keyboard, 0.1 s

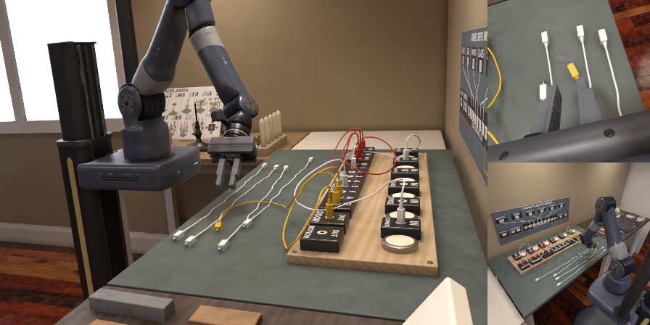R -61 280 1015, -20 66 -72, -96 0 26, 21. Base. Camera 1187, -2 22 97, 100 7 0

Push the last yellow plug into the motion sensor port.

> a4 f9 s3 k1 q2
